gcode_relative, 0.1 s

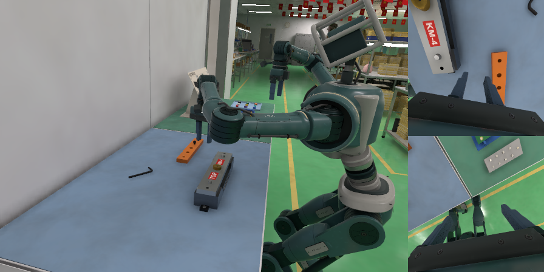R 317 -178 227, 0 0 -100, 0 -100 0, 110. L 458 226 97, -1 1 -100, 100 -6 -1, 37. Base. Camera -30 1109 458, 46 -83 -33, -86 -50 5

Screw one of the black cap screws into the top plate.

T2 G91 G1 X18.8 Y-18.6 Z0.1 A-0.1 B0.0 C8.4 S34.7
